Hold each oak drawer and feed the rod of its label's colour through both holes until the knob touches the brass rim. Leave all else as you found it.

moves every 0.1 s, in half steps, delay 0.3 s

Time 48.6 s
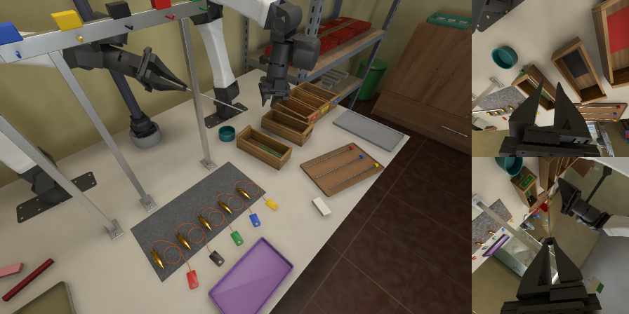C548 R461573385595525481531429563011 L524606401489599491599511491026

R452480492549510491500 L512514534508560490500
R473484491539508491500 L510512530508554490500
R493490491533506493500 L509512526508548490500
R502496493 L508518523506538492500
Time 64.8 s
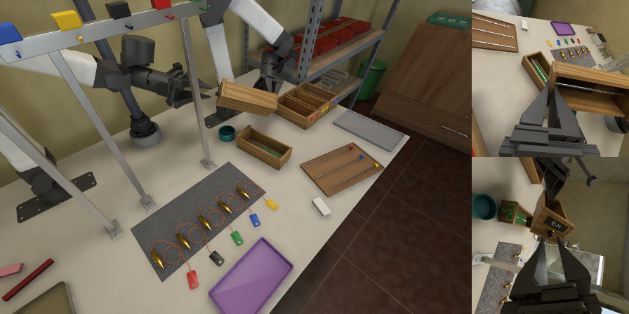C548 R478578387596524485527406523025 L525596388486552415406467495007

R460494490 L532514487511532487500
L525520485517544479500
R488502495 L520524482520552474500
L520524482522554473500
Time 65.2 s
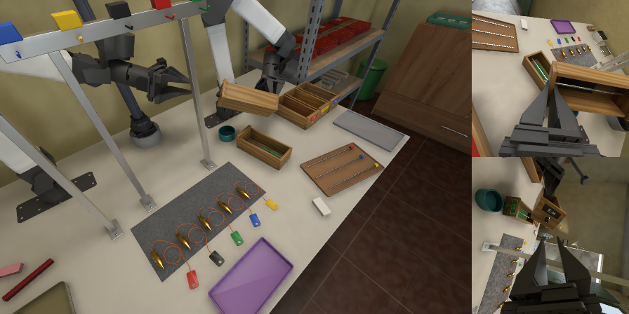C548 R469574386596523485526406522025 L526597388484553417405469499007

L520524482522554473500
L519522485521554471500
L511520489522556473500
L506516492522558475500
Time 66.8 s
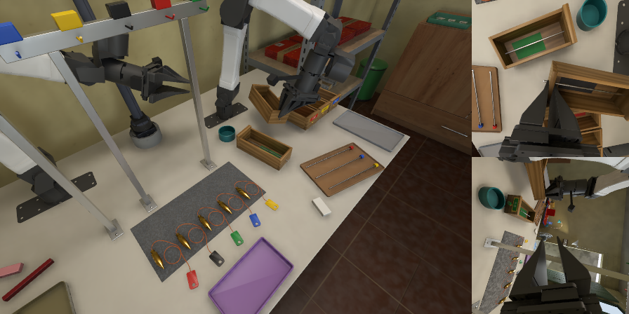C548 R467574386596523485526406523025 L530606390473596496479498598007

L485490535502572491500
L486492533500572494500
L490492530501572496500
L493492529498572494500
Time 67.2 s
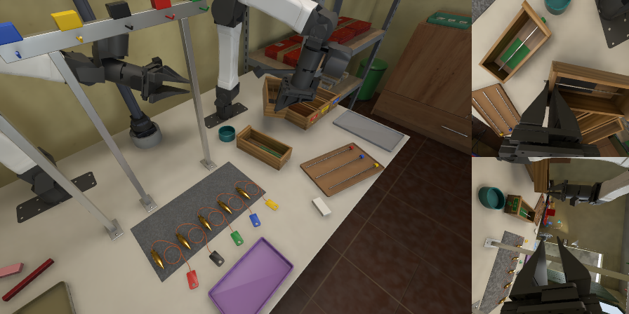C548 R467574386596523485526406523025 L529604394482598505515498599007

L497494528498572494500
L500496529496572495500
L501496527497570497500
L503496526497570497500
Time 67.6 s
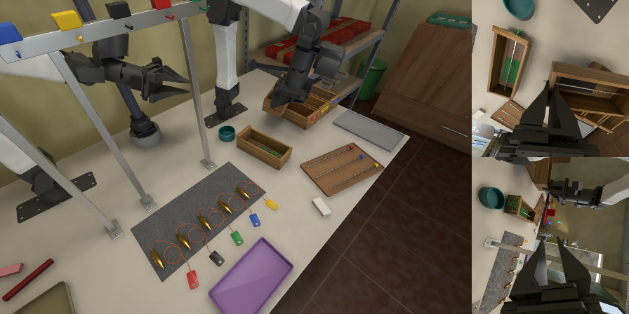C548 R467574386596523485526406523025 L527603399489599509558499582007

L503496526497572497500
L503496526496572495500
L502498522495572495500
L501500520493572496500
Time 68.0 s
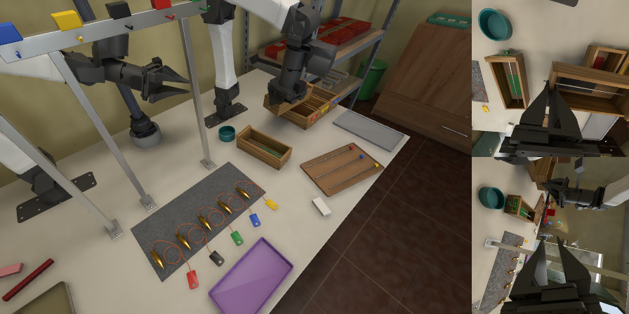C548 R467574386596523485526406523025 L527603402493599509585502552007

L503500518493572498500
L505500517495572497500
L507500517495570495500
L507502519495568495500
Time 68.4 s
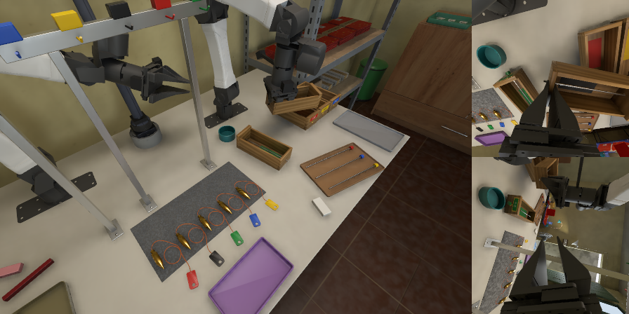C548 R467574386596523485526406523025 L527604405496600507598503518007

L503502518493566498500
L500502515496566499500
L499502513496560499500
L500504508496552499500
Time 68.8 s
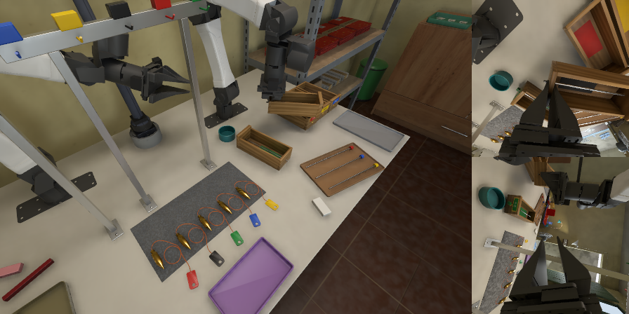C548 R467574386596523485526406523025 L527605408498600505596503472007

L505510505495540495500
L506518500495528495500
L508514498496516493500
L510508497
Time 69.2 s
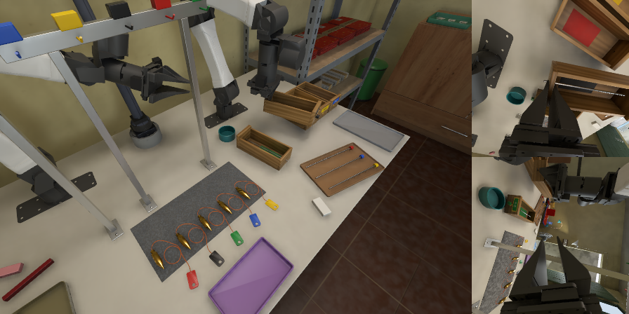C548 R467574386596523485526406523025 L527605410497600504583504444007

hold
L509498495496502495500
hold
L510500497
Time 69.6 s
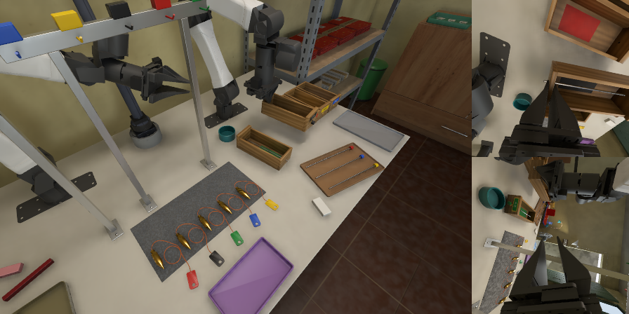C548 R467574386596523485526406523025 L526608411498600503575504434007

R496500499 L514514498498500494500
R498498499 L516534500500502494500
L516550500502502493500
R498496501 L516560500
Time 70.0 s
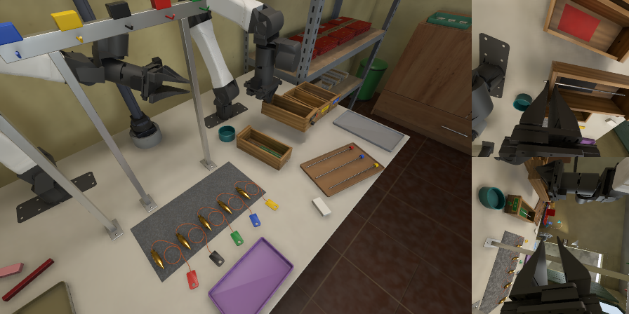C548 R467574386596523485526406523025 L527609411498600503575504434007

L514560498
L512556497
L510546497
L508536500
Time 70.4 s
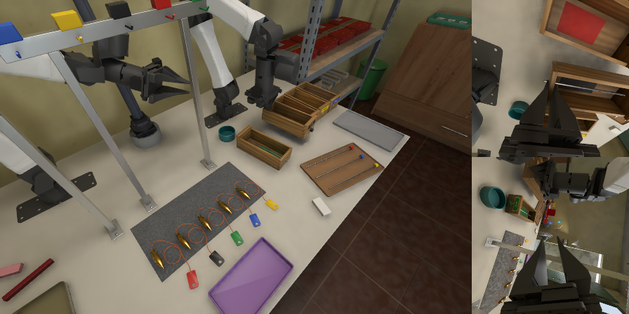C548 R467574386596524485527407523025 L528617411499600504574504433007

L508522500
L508510500499500496517
L509502495
L509500493496500495500
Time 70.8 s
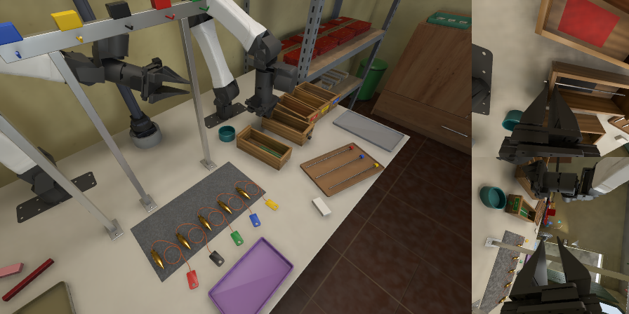C548 R467574386596524485527407523025 L527625411499600504574504433007

L507500494
hold
hold
hold
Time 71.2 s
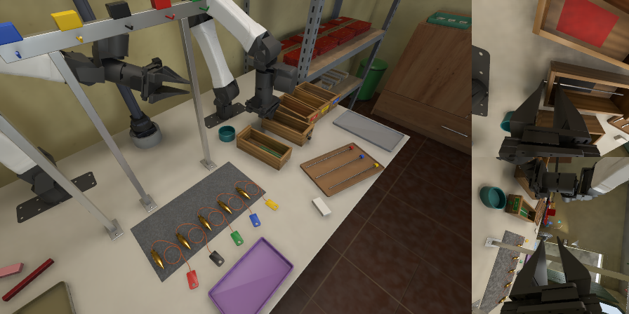C548 R467574386596524485527407523025 L528625410500600503574502433024

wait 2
L501476496499502498500
L504450493501504496500
L514420484501506496500
L529408469503508495500
L554426441504516493500
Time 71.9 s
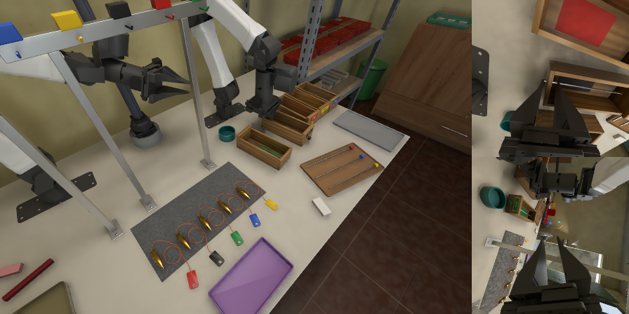C548 R467574386596524485527407523025 L528624410500600503574502433024

L579456416509522489500
L593484400511526489500
L598494390513528486500
L605500384512530484500
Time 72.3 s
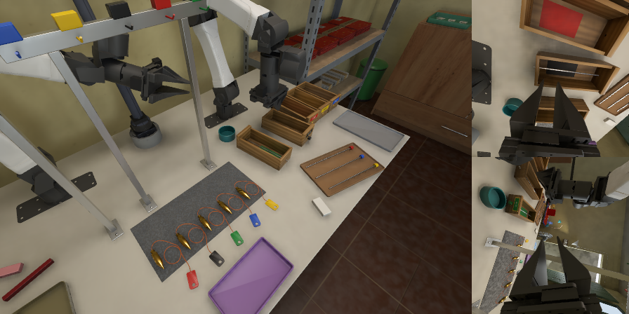C548 R467574386596524485527407523025 L536610402504600505568501427024

L608504381512530482500
L607510383512528482500
L600516389512526484500
L587522401511524487500
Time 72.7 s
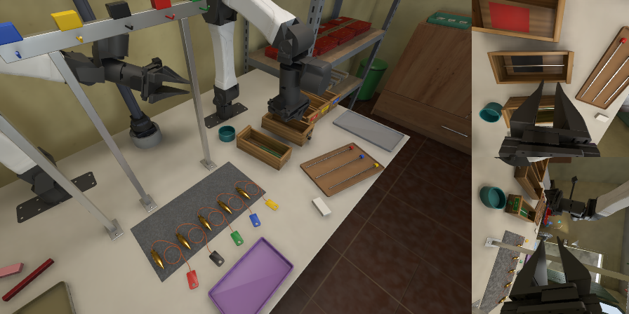C548 R467574386596524485527407523025 L550609386512599511557502418024

L574528413509520487500
L549542439508516492500
L529552463507510496500
L514544482
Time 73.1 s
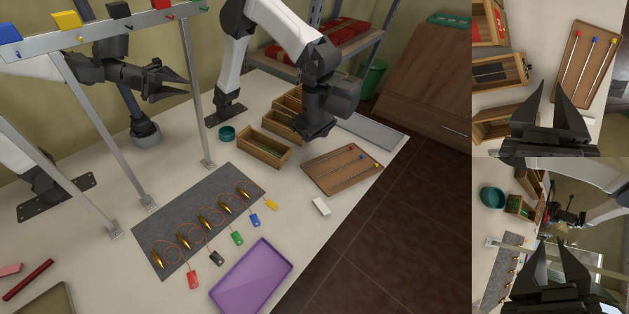C548 R467574386596524485527407523025 L567612367523596514544503410024

hold
hold
hold
L503528497502502499492
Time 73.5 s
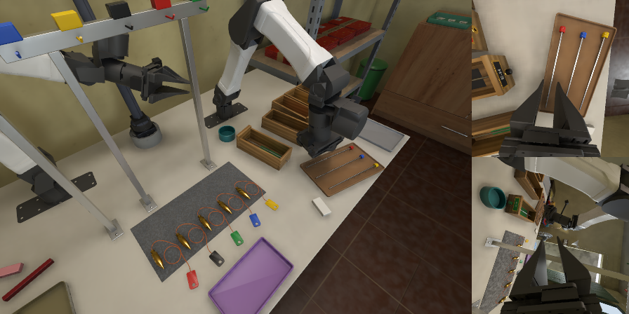C548 R467574386596524485527407523025 L570619363525596516541505409024

L505546496502500499500
L506562498502500499500
L504564501
L501556502
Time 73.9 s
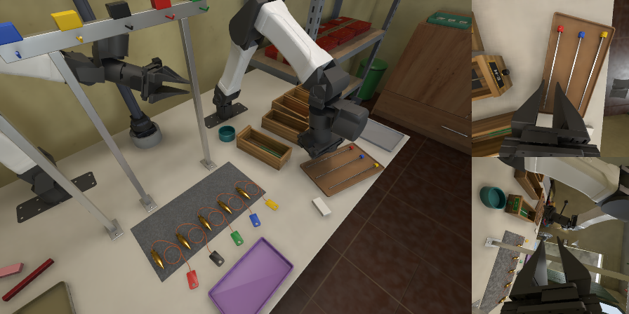C548 R467574386596524485527407523025 L571621362525596515541504409016

L499544502
L497530505502500501500
hold
L497516505
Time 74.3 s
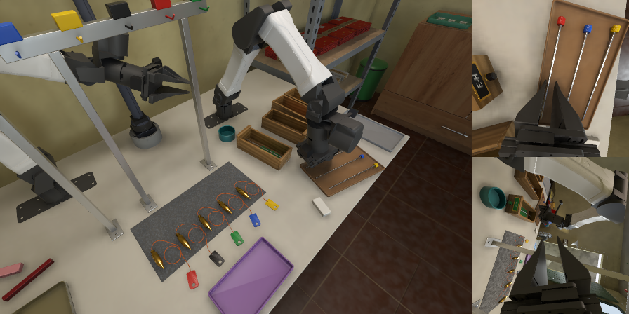C548 R467574386596524485527407523025 L571629361525596515541503409016

hold
L497516505502500501484
hold
L497516503
hold
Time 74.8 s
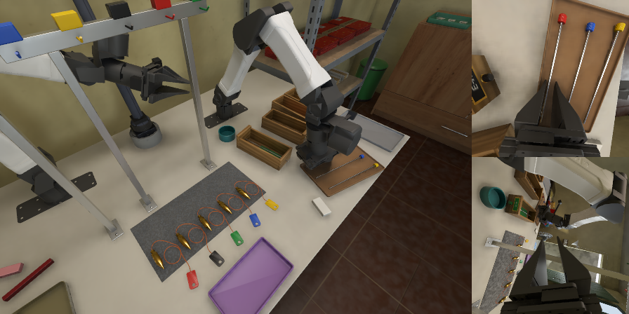C548 R467574386596524485527407523025 L572630362525596515541503409011

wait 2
R489518476506506498500 L499472498498498501500
R480540451510512497500 L496432495495494497500
R468560436512514497500 L477408500491476496500
R465564433512516499500 L456400506484456496500
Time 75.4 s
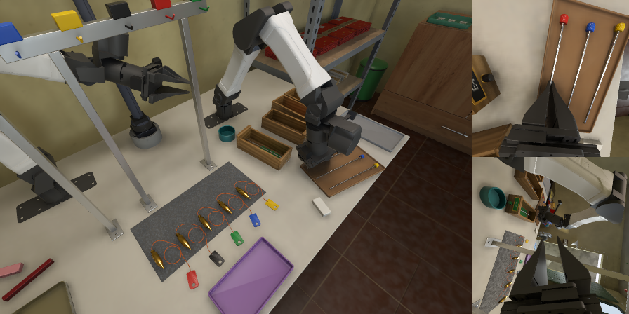C548 R467574386596524485527406523025 L572630362526596515541503409003

R471554441512514497500 L435404512483440498500
R481542453510512497500 L424414517484434500500
R489524468 L420426520485432504500
L417434521485432506500
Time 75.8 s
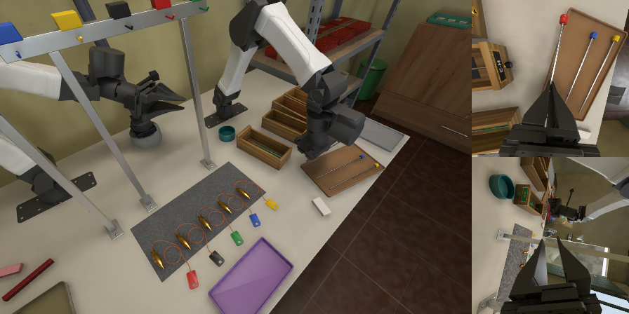C548 R461585376595525479528405515025 L565617364522596516559500419003

L416444519484432511500
R500498494503502497500 L417454517485432513500
R500498494 L418468518485430514500
L418480520486430516500
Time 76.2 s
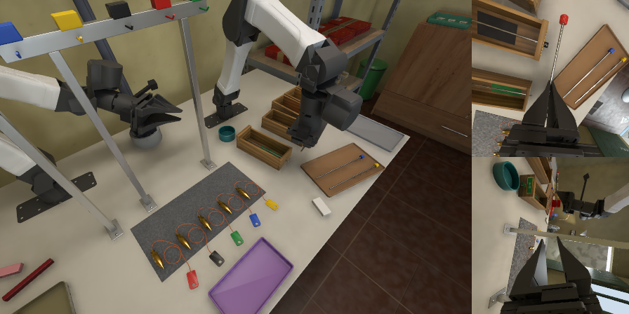C548 R460589373594525477528405513025 L553609367513598517583499444003

L420484518487430520500
L418490518488432524500
L423494515489432526500
L424498511489432528500
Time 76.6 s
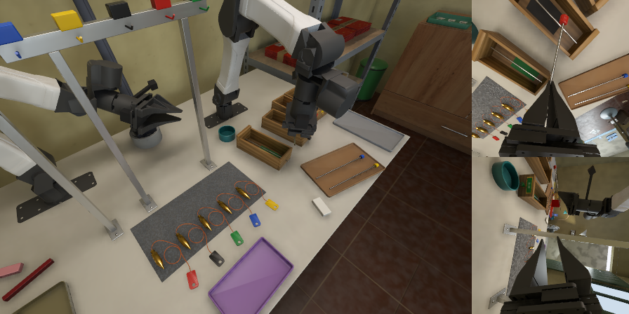C548 R460589372594525477528405512025 L540605370498599511598504482003

L427496508490434530500
L429496505492436531500
L432496502492436531500
L432498500493436533500
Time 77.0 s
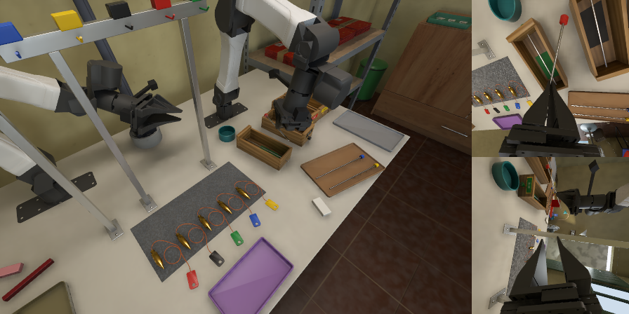C548 R460589372594525477528405512025 L525605372478598499594522525003

L433498498493436535500
L434496495494438537500
L434494495494438537500
L435492497496438536500
